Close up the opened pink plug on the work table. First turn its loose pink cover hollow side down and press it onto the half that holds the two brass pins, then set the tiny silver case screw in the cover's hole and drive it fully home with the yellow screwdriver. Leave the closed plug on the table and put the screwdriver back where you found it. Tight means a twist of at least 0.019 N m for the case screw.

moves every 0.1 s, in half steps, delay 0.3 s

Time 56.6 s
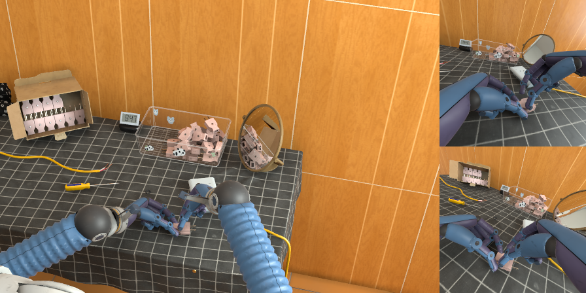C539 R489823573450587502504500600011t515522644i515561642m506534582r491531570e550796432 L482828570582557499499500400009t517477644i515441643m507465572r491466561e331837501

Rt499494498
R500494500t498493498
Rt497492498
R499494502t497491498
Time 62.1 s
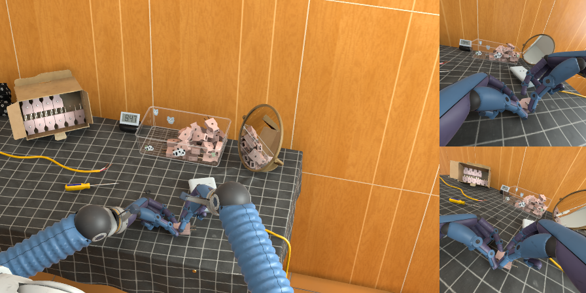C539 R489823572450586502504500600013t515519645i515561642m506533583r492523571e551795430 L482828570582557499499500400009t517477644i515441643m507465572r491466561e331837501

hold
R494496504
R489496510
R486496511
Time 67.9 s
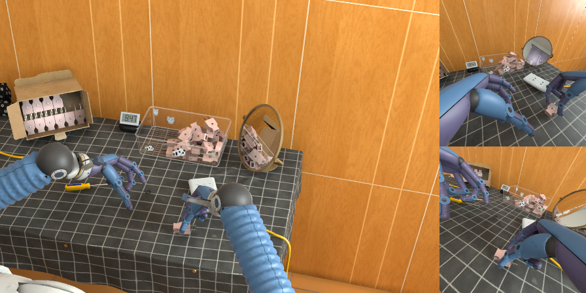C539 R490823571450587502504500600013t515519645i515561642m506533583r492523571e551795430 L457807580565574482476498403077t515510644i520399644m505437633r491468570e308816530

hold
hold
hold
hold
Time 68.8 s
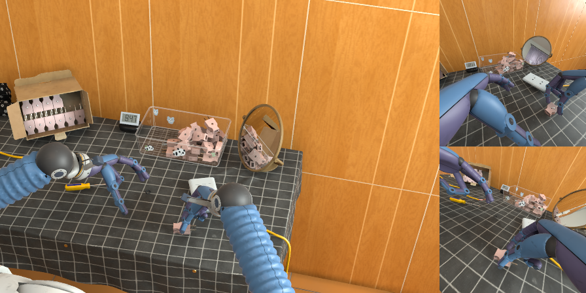C539 R490823571450587502504500600013t515519645i515561642m506533583r492523571e551795430 L457807580563575480472498404116t515526639i523389642m506390642r491468570e307814531

L482492516512536508500i500511500m500511500
L482492516512536508500t500495499i500511500m500511500
L482492516510538507500t500495500i500511500m500511500
L482492514510538507500t499495501i500510500m500511500
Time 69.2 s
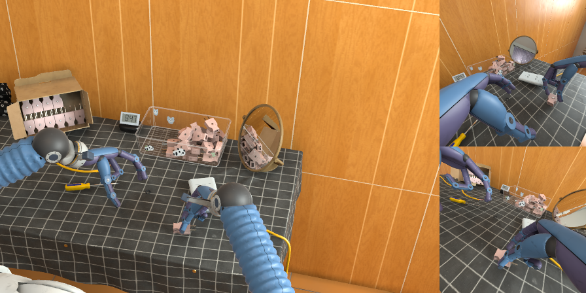C539 R490823571450587502504500600013t515519645i515561642m506533583r492523571e551795430 L453807583552580471448503415093t515509643i523401642m506401642r491468570e302804539

L482494514511536510500i500510500m500511500
L482494514511536510500t500493499i500511500m500511500
L482492514510536507500t500495500i500511500m500511500
L482492514510536507500t500493501i500511500m500510500
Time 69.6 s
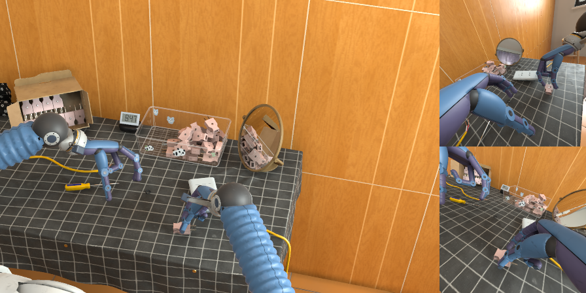C539 R490823571450587502504500600013t515519645i515561642m506533583r492523571e551795430 L449806586539585466427506432075t515505644i523415642m506416642r491468570e300795546

L483494512512536508500t500491501i500505500m500505500
L483494512512536508500t500489501i500505500m500503500
L483494512512536508500t500497501m500502500
L483494512511536510500t501485502i499510498m500509498r500500498e523470522
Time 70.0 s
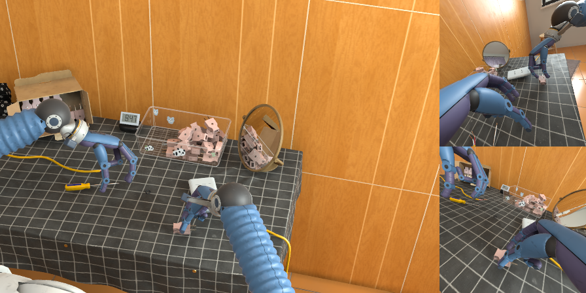C539 R490823571450587502504500600013t515519645i515561642m506533583r492523571e551795430 L445806589524590464411506454053t515497643i523428642m506430642r491468570e301789550

L484496510509536509500t500498500i501500500m500501500r500500501e526470521
L484496510510536507500t500498499i501498500r500500501
L484498510510536507500t500503499
L483500512511536505500
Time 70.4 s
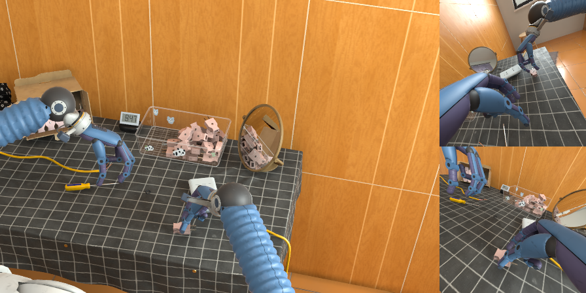C539 R490823571450587502504500600013t515519645i515561642m506533583r492523571e551795430 L441806592510594468402503480037t515487645i523435642m506435642r491468570e305783554

L483502512509538500500
L481504511506538496500
L481506511506538496500
L481506511506538496500
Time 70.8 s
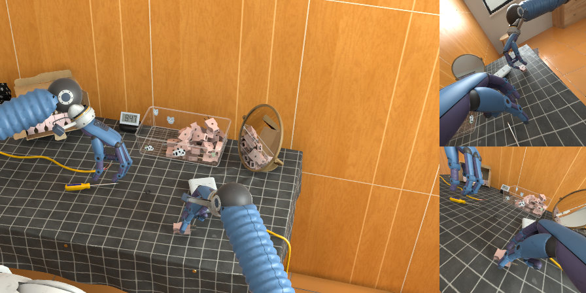C539 R490823571450587502504500600013t515519645i515561642m506533583r492523571e551795430 L437807595497597474400499506036t515485644i524433642m506434642r491468571e309778557

L482506509506538496500
L482508509506538496500
L482508509507538494500
L480508510505538494500e519488507
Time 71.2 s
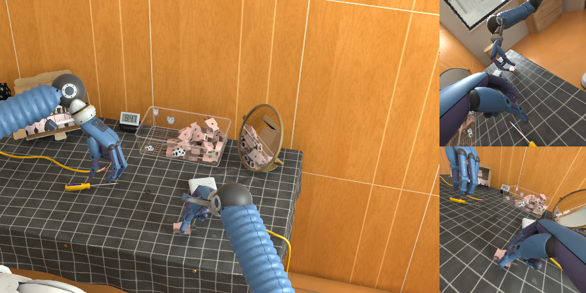C539 R490823571450587502504500600013t515519645i515561642m506533583r492523571e551795430 L433809598494598480406501534036t515484645i524433642m506434642r491468571e312777558

L480508510506538496500
L481508511506538496500
L482512509506538496500
L480510510506536496500
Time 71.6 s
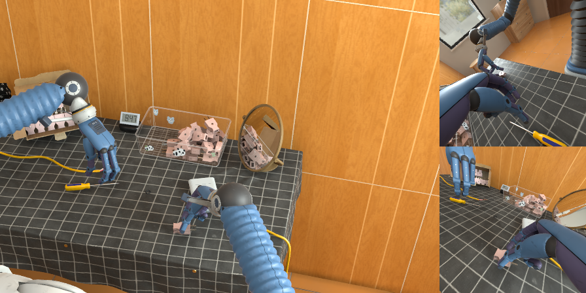C539 R490823571450587502504500600013t515519645i515561642m506533583r492523571e551795430 L430811601493599486419503559036t515484645i524433642m506434642r491468571e315776559

L480508510506538496500
L482508509506538496500
L482508509506538496500
L480510510504538495500
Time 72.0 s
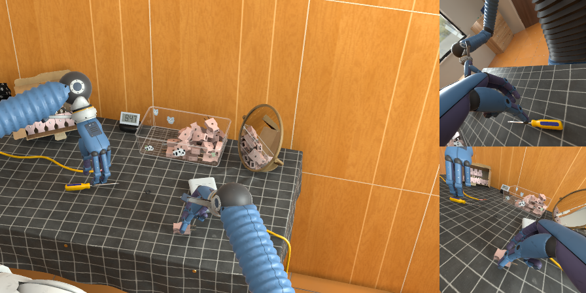C539 R490823571450587502504500600013t515519645i515561642m506533583r492523571e551795430 L426814603494600493438502579036t515484645i524433642m506434642r491468571e318774560

L480510510505538494500e512484508
L481510511507538494500e504466515
L480506510506534496500e504462515
L486502507504522497500
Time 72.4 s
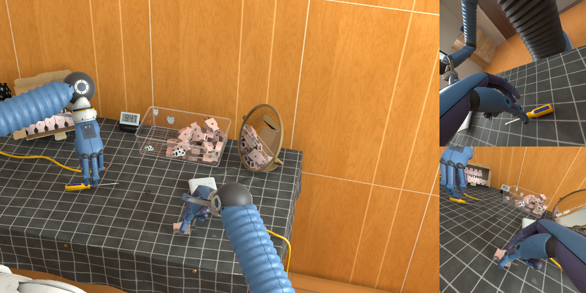C539 R490823571450587502504500600013t515519645i515561642m506533583r492523571e551795430 L422817606496600498463500593036t515484645i524433642m506434642r491468571e320772561

hold
hold
hold
hold
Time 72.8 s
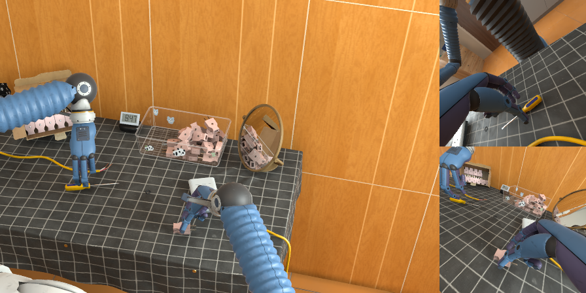C539 R490823571450587502504500600013t515519645i515561642m506533583r492523571e551795430 L419819609499600503485497599036t515484645i524433642m506434642r491468571e319766563

L500512496
L499526493500498500500
L499532493
L499524497500498500500
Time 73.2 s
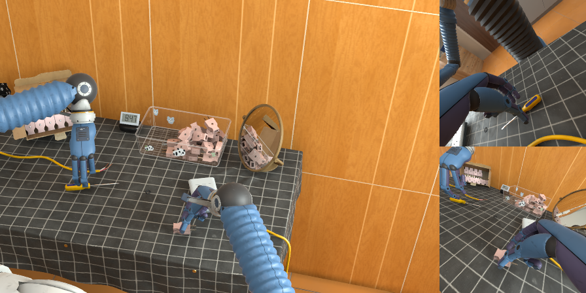C539 R490823571450587502504500600013t515519645i515561642m506533583r492523571e551795430 L419819609499600503485497599036t515484645i524433642m506434642r491468571e320766563

L499518497
L496512498
L496506498
hold
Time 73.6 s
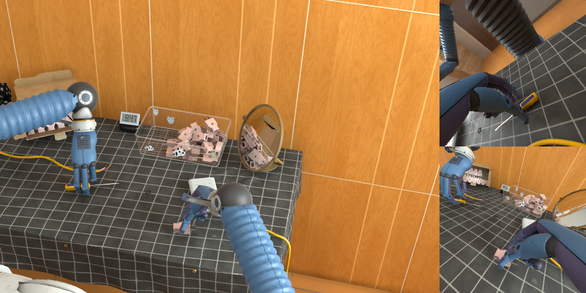C539 R490823571450587502504500600013t515519645i515561642m506533583r492523571e551795430 L420825608499600502484498599036t515484645i524433642m506434642r491468571e320770562

hold
Lt500498500i500501500m500501500
Lt500495500i500505500m500504500
hold
Lt500495500i500505500m500504500
Lt500495500i500505500m500504500
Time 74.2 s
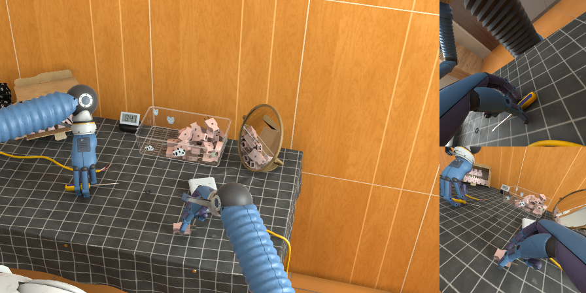C539 R490823571450587502504500600013t515519645i515561642m506533583r492523571e551795430 L419827608499600502484497599036t515484644i524433642m506434642r491468571e320771562

Lt500495500i500505500m500504500
Lt500495500i500505500m500504500
Lt500495500i500505500m500504500
Lt500495500i500505500m500504500
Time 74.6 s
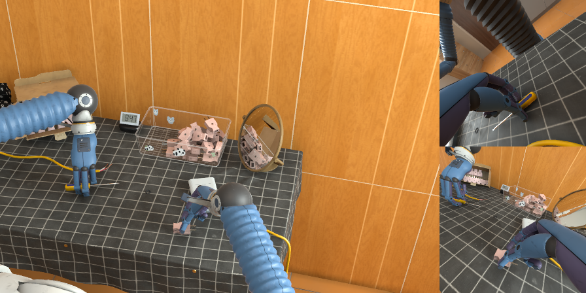C539 R490823571450587502504500600013t515519645i515561642m506533583r492523571e551795430 L419827608499600502484497599026t515480644i524439642m506439642r491468571e320771562

Lt500499500i499500500m500505500
Lm500505500
Lm500501500
Lt500489500i499507498m500502498r500500498
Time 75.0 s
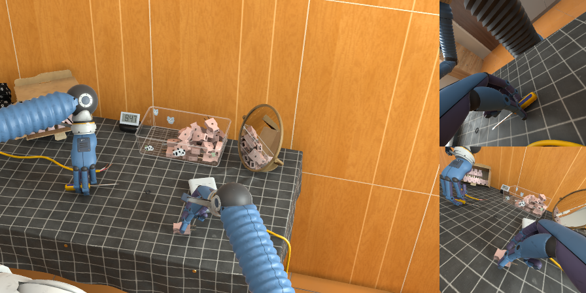C539 R490823571450587502504500600013t515519645i515561642m506533583r492523571e551795430 L419827608499600502484497599017t515476644i524444642m506444642r491468571e320771562

Lt501478499i499512496m500505496r500500496
Lt502470497i498515494m499511494
Lt502472498r500500496
Lt503472497i497515494m499512494r500499496
